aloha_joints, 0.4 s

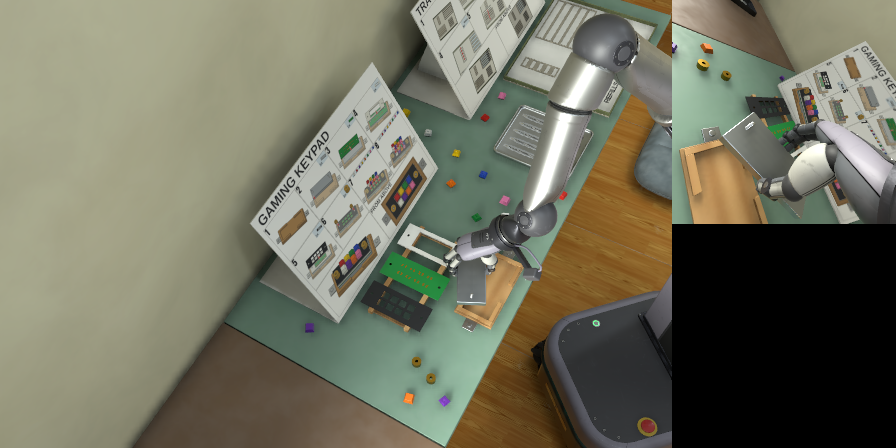R joints 141 9 23 120 73 38 -55, 487 -90 78, 0 0 -100, 94 -34 0, 48, tips 13 9 104, 20 69 105, 5 69 105, -9 36 47. Torso joints 747. Base. Camera 776 497 1312, -5 -53 -85, -96 25 -10
[2.465, 0.157, 0.406, 2.095, 1.274, 0.672, -0.954, 0.59, 0.013, 0.009, 0.104, 0.020, 0.069, 0.105, 0.005, 0.069, 0.105, -0.009, 0.036, 0.047, 0.747, 0.000, 0.000, 0.000]

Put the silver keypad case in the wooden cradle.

[2.435, 0.051, 0.492, 2.118, 1.493, 0.870, -0.694, 0.41, 0.015, 0.046, 0.094, 0.018, 0.049, 0.102, 0.005, 0.051, 0.101, -0.008, 0.036, 0.047, 0.747, 0.000, 0.000, 0.000]
